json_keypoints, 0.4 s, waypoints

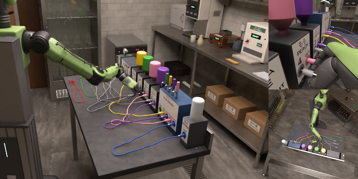R 314 -712 75, 14 -57 -81, -91 -40 13, 10, tips 11 30 123, 15 66 125, 6 44 65, -10 41 59. Base. Camera -1283 -604 845, 90 -4 -42, -3 -100 4
{"arm": {"points": [297.4, -643.6, 172.0, 327.5, -705.7, 72.6, 300.1, -717.8, 76.5], "thumb": [11.2, 29.8, 123.4], "index": [15.2, 66.3, 125.4], "middle": [6.4, 43.7, 65.2], "ring": [-9.8, 41.3, 59.2]}, "base": [0.0, 0.0, 0.000]}

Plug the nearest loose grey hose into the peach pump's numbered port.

{"arm": {"points": [290.1, -633.5, 171.2, 321.4, -692.8, 70.5, 294.9, -708.9, 76.8], "thumb": [14.2, 28.2, 123.9], "index": [15.3, 66.0, 125.0], "middle": [6.4, 43.3, 71.3], "ring": [-9.8, 39.8, 66.2]}}
